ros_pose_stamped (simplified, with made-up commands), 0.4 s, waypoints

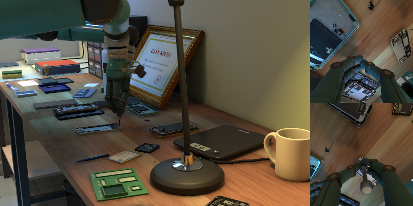R 515 -115 71, 1 0 -100, -77 -64 0, 4, tips 0 -10 145, 12 9 146, -12 13 146. L 563 42 37, -28 -12 -95, -70 -65 29, 0, tips 0 6 145, 12 -4 146, -12 -3 146. Base. Camera 71 -1256 391, 43 87 -25, 90 -45 -2
right_pose: {position: {x: 0.5155, y: -0.1151, z: 0.0711}, orientation: {x: -0.905, y: 0.426, z: -0.003, w: 0.001}}
right_gripper: {position: 0.0037}
right_thumb: {thumb_x: 0.0000, thumb_y: -0.0098, thumb_z: 0.1454}
right_index: {index_x: 0.0115, index_y: 0.0090, index_z: 0.1460}
right_middle: {middle_x: -0.0115, middle_y: 0.0131, middle_z: 0.1457}
left_pose: {position: {x: 0.5632, y: 0.0415, z: 0.0375}, orientation: {x: 0.903, y: -0.401, z: -0.104, w: 0.113}}
left_gripper: {position: 0.0000}
left_thumb: {thumb_x: 0.0000, thumb_y: 0.0057, thumb_z: 0.1451}
left_index: {index_x: 0.0115, index_y: -0.0039, index_z: 0.1462}
left_middle: {middle_x: -0.0115, middle_y: -0.0032, middle_z: 0.1463}
base: {forward: 0.0000, left: 0.0000, turn_left: 0.000}

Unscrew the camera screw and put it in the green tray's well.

right_pose: {position: {x: 0.5138, y: -0.1178, z: 0.0717}, orientation: {x: -0.672, y: 0.740, z: -0.003, w: 0.000}}
right_gripper: {position: 0.0000}
right_thumb: {thumb_x: 0.0000, thumb_y: 0.0083, thumb_z: 0.1364}
right_index: {index_x: 0.0115, index_y: 0.0010, index_z: 0.1425}
right_middle: {middle_x: -0.0115, middle_y: -0.0069, middle_z: 0.1367}
left_pose: {position: {x: 0.5634, y: 0.0417, z: 0.0377}, orientation: {x: 0.903, y: -0.401, z: -0.104, w: 0.113}}
left_thumb: {thumb_x: 0.0000, thumb_y: 0.0039, thumb_z: 0.1444}
left_index: {index_x: 0.0115, index_y: -0.0024, index_z: 0.1454}
left_middle: {middle_x: -0.0115, middle_y: -0.0016, middle_z: 0.1459}
